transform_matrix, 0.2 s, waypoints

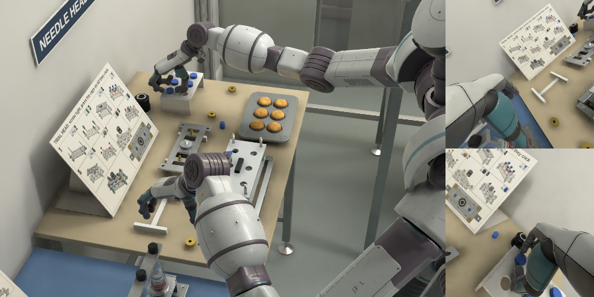R 830 -646 65, 4 0 -100, 98 18 4, 20, tips 24 30 133, 25 86 135, 9 55 92. L 656 52 163, 0 1 -100, -96 27 0, 119, tips 22 14 152, 30 -130 153, 6 -130 155. Base. Camera 322 1166 1349, 14 -76 -64, -99 -15 -3
right matrix: -0.176 0.983 0.044 0.830 0.984 0.176 0.001 -0.646 -0.007 0.044 -0.999 0.065; gripper: 0.020; thumb: 0.024 0.030 0.133; index: 0.025 0.086 0.135; middle: 0.009 0.055 0.092
left matrix: -0.274 -0.962 0.003 0.656 -0.962 0.274 0.005 0.052 -0.006 -0.002 -1.000 0.163; gripper: 0.119; thumb: 0.022 0.014 0.152; index: 0.030 -0.130 0.153; middle: 0.006 -0.130 0.155
base: 0.000 0.000 0.000

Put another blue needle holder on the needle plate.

right matrix: -0.176 0.983 0.045 0.830 0.984 0.176 -0.001 -0.646 -0.009 0.044 -0.999 0.065; gripper: 0.021
left index: 0.030 -0.130 0.154; middle: 0.006 -0.131 0.155
